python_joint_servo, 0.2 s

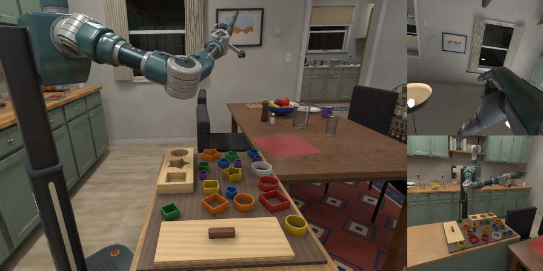R joints 48 57 -36 97 -7 10 -66, 678 -238 615, 66 8 75, 38 83 -42, 72, tips 15 -12 123, 16 105 124, 6 44 74, -10 40 66, -21 39 60. Torso joints 844. Base. Camera -205 -971 492, 65 68 -34, 72 -70 -2
arm.servo_j([0.843, 1.002, -0.629, 1.695, -0.124, 0.178, -1.156])
arm.gripper.move(0.072)
arm.move_thumb(0.015, -0.012, 0.123)
arm.move_index(0.016, 0.105, 0.124)
arm.move_middle(0.006, 0.044, 0.074)
arm.move_ring(-0.010, 0.040, 0.066)
arm.move_little(-0.021, 0.039, 0.060)
torso.move(0.844)
base.move(0.000, 0.000, 0.000)

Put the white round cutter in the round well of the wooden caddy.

arm.servo_j([0.739, 1.000, -0.584, 1.661, 0.168, -0.058, -0.992])
arm.move_index(0.016, 0.106, 0.124)
arm.move_little(-0.022, 0.039, 0.061)
